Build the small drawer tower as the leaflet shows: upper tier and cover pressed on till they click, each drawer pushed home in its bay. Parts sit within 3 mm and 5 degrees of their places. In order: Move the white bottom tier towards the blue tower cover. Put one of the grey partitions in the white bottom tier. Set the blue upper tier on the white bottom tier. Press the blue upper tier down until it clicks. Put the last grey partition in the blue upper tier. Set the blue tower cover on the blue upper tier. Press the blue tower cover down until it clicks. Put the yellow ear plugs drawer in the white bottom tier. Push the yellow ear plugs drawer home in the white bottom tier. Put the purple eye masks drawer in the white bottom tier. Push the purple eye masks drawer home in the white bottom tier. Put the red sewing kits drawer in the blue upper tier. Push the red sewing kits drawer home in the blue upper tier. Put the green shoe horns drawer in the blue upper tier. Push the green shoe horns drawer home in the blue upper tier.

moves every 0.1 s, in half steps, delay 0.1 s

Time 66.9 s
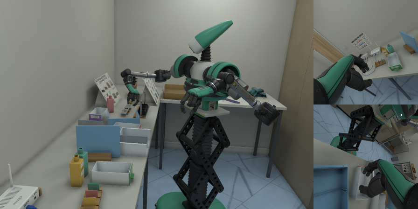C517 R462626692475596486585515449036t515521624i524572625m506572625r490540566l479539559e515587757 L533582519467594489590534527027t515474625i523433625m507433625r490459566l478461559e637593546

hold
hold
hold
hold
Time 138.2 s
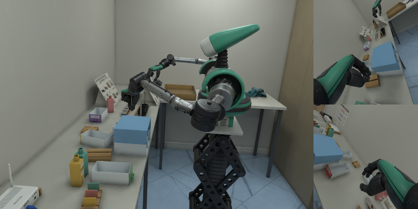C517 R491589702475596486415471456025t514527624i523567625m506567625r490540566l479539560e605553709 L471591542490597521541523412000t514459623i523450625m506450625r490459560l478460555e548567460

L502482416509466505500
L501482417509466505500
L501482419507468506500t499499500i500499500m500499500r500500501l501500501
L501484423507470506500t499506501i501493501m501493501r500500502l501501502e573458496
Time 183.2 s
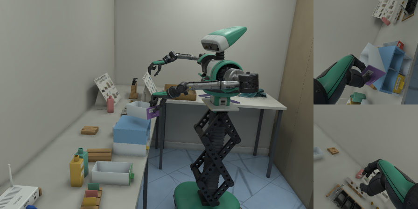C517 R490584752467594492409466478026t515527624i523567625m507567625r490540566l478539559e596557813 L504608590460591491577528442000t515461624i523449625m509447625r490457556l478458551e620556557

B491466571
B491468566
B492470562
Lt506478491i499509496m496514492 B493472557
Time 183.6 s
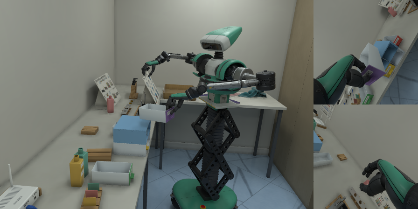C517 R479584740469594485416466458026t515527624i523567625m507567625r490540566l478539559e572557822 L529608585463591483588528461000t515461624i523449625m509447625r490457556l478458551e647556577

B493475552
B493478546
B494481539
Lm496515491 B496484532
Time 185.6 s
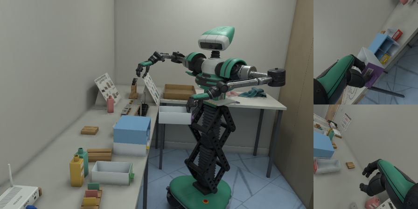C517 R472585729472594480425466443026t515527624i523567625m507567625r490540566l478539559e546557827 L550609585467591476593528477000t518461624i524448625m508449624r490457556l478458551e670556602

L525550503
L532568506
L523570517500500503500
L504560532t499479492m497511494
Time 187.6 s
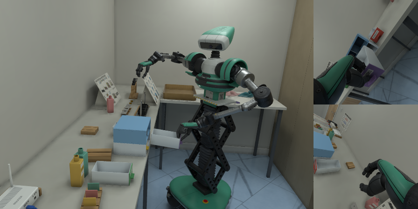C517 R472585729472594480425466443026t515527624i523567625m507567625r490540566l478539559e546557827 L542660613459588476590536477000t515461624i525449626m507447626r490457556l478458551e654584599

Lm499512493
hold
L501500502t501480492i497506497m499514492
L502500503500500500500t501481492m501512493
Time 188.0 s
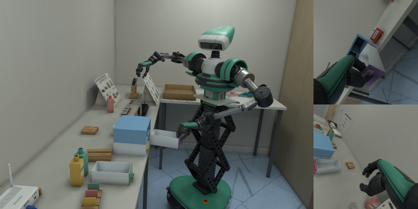C517 R472585729472594480425466443026t515527624i523567625m507567625r490540566l478539559e546557827 L542660613459588476590536477000t515461624i524449626m505447626r490457556l478458551e654584599

L506504508500502497500
L509506508501504494500t501482493i498508497
L509506508501504494500m498513493
L506504508499502496500t501483493i498508497
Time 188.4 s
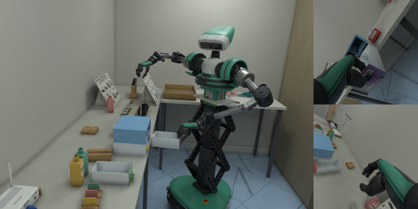C517 R472585729472594480425466443026t515527624i523567625m507567625r490540566l478539559e546557827 L544661614461589477591533475000t515461624i524449625m507447626r490457556l478458551e654584599

Li498507497
L502500503
hold
hold
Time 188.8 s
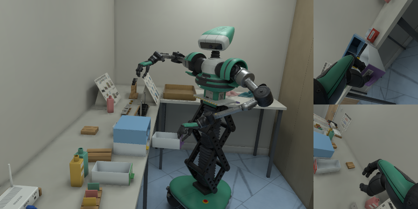C517 R472585729472594480425466443026t515527624i523567625m507567625r490540566l478539559e546557827 L544662615462590477591532475000t515461624i524448625m506447626r490457556l478458551e654583598

L498498501
L496500501501498502500
L493500500501496504500
L491500502502494506500
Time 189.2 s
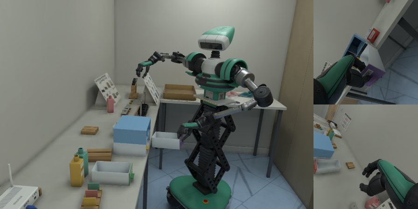C517 R472585729472594480425466443026t515527624i523567625m507567625r490540566l478539559e546557827 L543662615461589476591533476000t515461624i524448625m506447626r490457556l478458551e654584599

L491502502502494509500
L490502500500494507500
L491500502501494504500
L494500502501496504500
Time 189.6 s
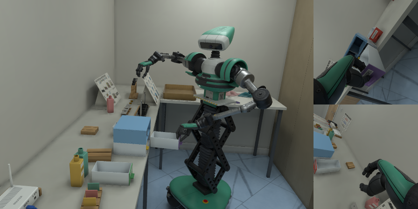C517 R472585729472594480425466443026t515527624i523567625m507567625r490540566l478539559e546557827 L541662615459588476591537481000t515461624i524448625m506447626r490457556l478458551e653588600

hold
hold
hold
hold
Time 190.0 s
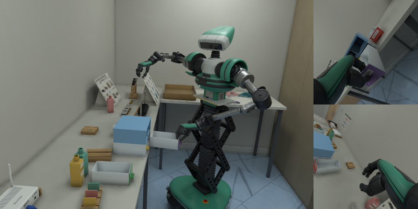C517 R472585729472594480425466443026t515527624i523567625m507567625r490540566l478539559e546557827 L541663615458587475590538481000t515461624i524448625m506447626r490457556l478458551e654588600

L496496501
L493496500
L488496501
L486496501
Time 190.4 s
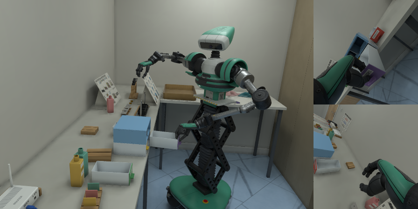C517 R472585729472594480425466443026t515527624i523567625m507567625r490540566l478539559e546557827 L539662616458587476590538481000t515461624i524448625m506447626r490457556l478458551e653589600

L483496498
L484498495
L482500499
L480498503500498500500
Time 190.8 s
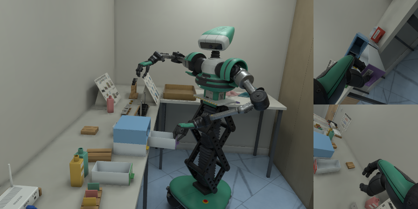C517 R472585729472594480425466443026t515527624i523567625m507567625r490540566l478539559e546557827 L535662615458587476590538481000t515461624i524448625m506447626r490457556l478458551e650590600

L472498509500496500500
L464498515501494502500
L456498518501492502500
L449498522498492501500
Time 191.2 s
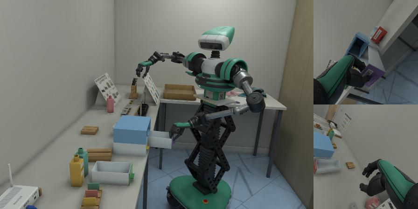C517 R472585729472594480425466444026t515527624i523567625m507567625r490540566l478539559e546557827 L526662619459587474591539486000t515461624i524448625m506447626r490457556l478458551e643595600

L440498521498492501500
L433498518500492500500e434524510
L431498515500492500500
L434498515501494502500
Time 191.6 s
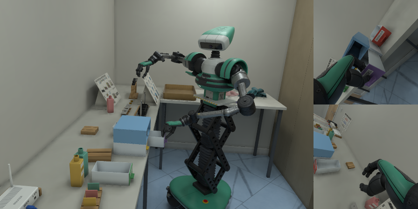C517 R472584729472594480425466444026t515527624i523567625m507567625r490540566l478539559e546557827 L514662622461587471592538491000t515461624i524448625m506447626r490457556l478458551e630600603

L447500513501496502500
L459498506
L477500503
L491498502498500501500
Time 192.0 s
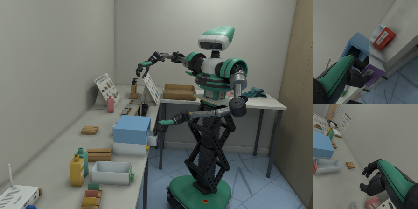C517 R472585729472594480425466443026t515527624i523567625m507567625r490540566l478539559e546557827 L505663624461588471592538493000t515461624i524448625m506447626r490457556l478458551e621603606

L498498501
hold
hold
Lt501487495i499505498m499510494
Lt500496498i500502499m500503498
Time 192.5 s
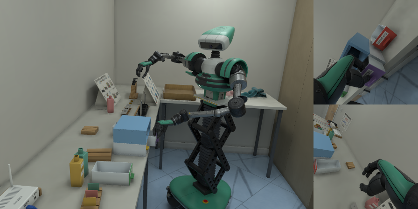C517 R472585729472594480425466443026t515527624i523567625m507567625r490540566l478539559e546557827 L504662624461587470592538492000t515461624i524448625m506447626r490457556l478458551e621603606

Lt500501500i500499500m500499500
Lt500501500m500499500
Lt500501500i500498500m500498500
L500498500t500502500i500498500m500498500
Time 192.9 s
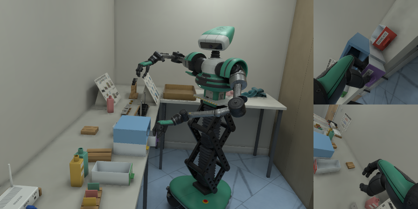C517 R472585729472594480425466443026t515527624i523567625m507567625r490540566l478539559e546557827 L504662624461587470592539492003t515463624i524447626m506445626r490457556l478458551e621604606

Lt500505500i500493500m500493500r500501501l500501501
Lt500509500i500490500m500491499r500501502l500501504
Lt500506500r500502506l500501503
Lt500502500m500497500r500501504l501501505
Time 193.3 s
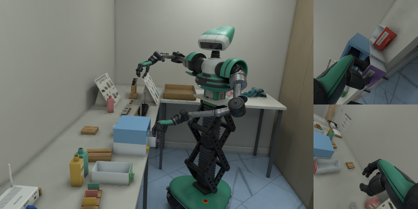C517 R472585729472594480425466443026t515527624i523567625m507567625r490540566l478539559e546557827 L504662624461587470592539492019t515471624i524437625m507436625r490458559l478460554e621603606

Lr500501507l501501504
Ll501501504
L500498500r500501503l500500502
Lr500500501l500500501
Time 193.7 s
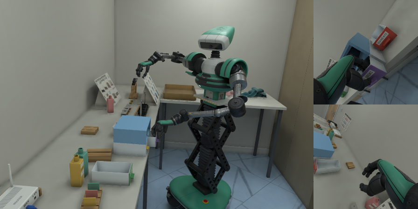C517 R472585729472594480425466443026t515527624i523567625m507567625r490540566l478539559e546557827 L504662624461587470592539492020t515470624i524436625m507435625r490460565l479461559e621603606

L500496500
L501488502t500501501
L501476502
L502460499501500502500
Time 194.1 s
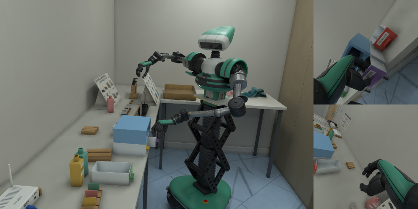C517 R472585729472594480425466443026t515527624i523567625m507567625r490540566l478539559e546557827 L505660624461587470592539492021t515471624i524436625m507435625r490460566l479461559e622602605

L505450496505498504500
L508456494510496510500
L511470491515496516500e530494492
L516486488520494520500
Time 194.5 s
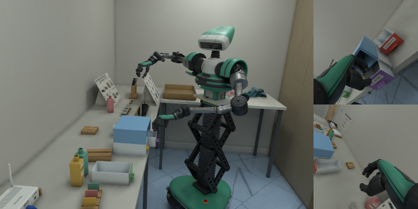C517 R472585729472594479425466443026t515527624i523567625m507567625r490540566l478539559e546557827 L506651623457586474590544496021t515471625i524436625m507435625r490460566l479461559e626600603

L519494485523494523500
L520498487524494525500
L520500487524494525500
L519502488524492525500
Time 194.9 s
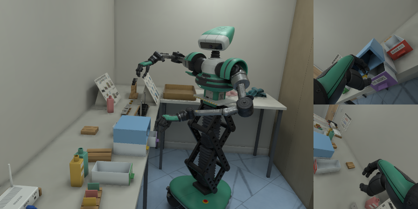C517 R472585729472594479425466443026t515527624i523567625m507567625r490540566l478539559e546557827 L509649621444582487581558509021t515471625i524436625m507435625r490460566l479461559e636604606

L517504489524492525500
L516506491523494527500
L514506489522494526500
L514508489523494523500e530566585
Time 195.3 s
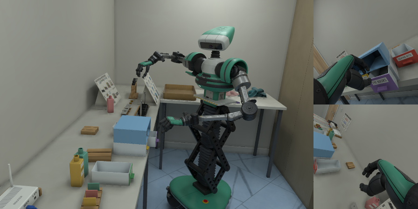C517 R472585729472594479425466443026t515527624i523567625m507567625r490540566l478539559e546557827 L512649619428570499567569526021t515471625i524436625m507435625r490460566l479461559e645616617

L509504496520494523500e515582627
L510512493516494518500e492592677
L514528489513494510500e464574694
L515536493510496507500e456542652
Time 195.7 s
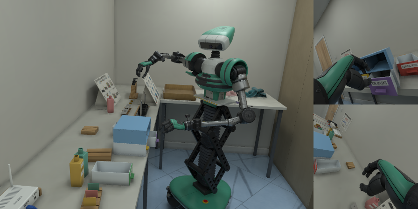C517 R472584729472594480425466443026t515527624i523567625m507567625r490540566l478539559e546557827 L513650617420560504558573537021t515471625i524436625m507435625r490460566l479461559e644632650

L510546497508496504500e459518592
L505556496e467506546
L496558495501498502500e469502519
L485546497e468502502
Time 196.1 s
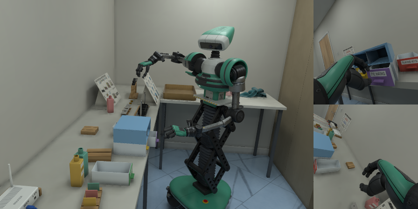C517 R472584729472594479425466443026t515527624i523567625m507567625r490540566l478539559e546557827 L515663616419558505555573541021t515471625i524436625m507435625r490460566l479461559e637635663

L471530502500500500500e469502489
L455514507e466500478
L446504509500500500500e461498479
L444500510
